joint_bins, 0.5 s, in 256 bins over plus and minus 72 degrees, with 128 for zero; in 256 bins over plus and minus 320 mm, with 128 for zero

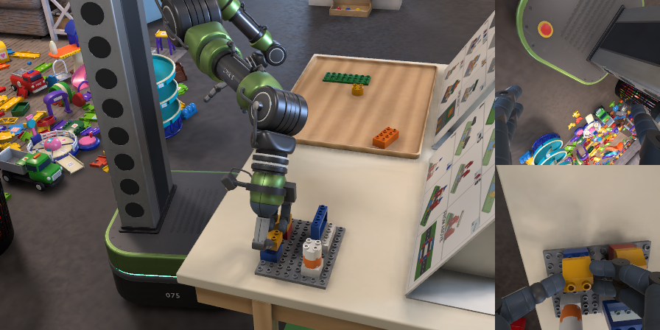R joints 54 33 54 -30 -62 -124, 403 -747 795, 1 4 -100, 21 98 4, 25, tips 0 -21 128, 12 21 130, -12 22 130. L joints 11 0 40 12 -108 18, 142 210 557, -50 -10 -86, -74 -47 48, 126, tips 0 75 145, 12 -74 147, -12 -74 147. Torso joints 635. Base. Camera 505 -1519 1478, -14 82 -56, 99 13 -6

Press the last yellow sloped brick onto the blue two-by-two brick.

128 128 127 128 129 128 20 128 128 128 128 128 128 128 128 128 128 128 128 128 128 128 255 128 128 128 128 128 128 128 128 128 128 128 128 128
